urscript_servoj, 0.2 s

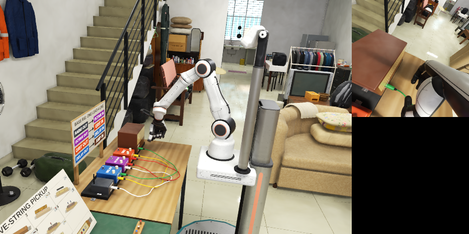R joints 19 18 123 -50 33 106, 540 -208 106, 21 24 -95, -4 -97 -26, 26, tips 23 33 155, 24 100 156, 9 62 105, -14 57 93, -30 55 84. Torso joints 570. Base. Camera 131 1516 910, 13 -94 -33, -98 -16 6
servoj([0.3260, 0.3221, 2.1540, -0.8810, 0.5845, 1.8454])
rq_move(206)
set_thumb([0.023, 0.033, 0.155])
set_index([0.024, 0.100, 0.156])
set_middle([0.009, 0.062, 0.105])
set_ring([-0.014, 0.057, 0.093])
set_little([-0.030, 0.055, 0.084])
set_torso([0.570])
set_base([0.000, 0.000, 0.0000])

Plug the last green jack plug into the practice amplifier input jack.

servoj([0.3714, 0.2004, 2.2291, -0.8191, 0.6089, 1.7195])
rq_move(205)
set_thumb([0.023, 0.033, 0.154])
set_middle([0.008, 0.062, 0.106])
set_base([0.000, 0.000, 0.0001])
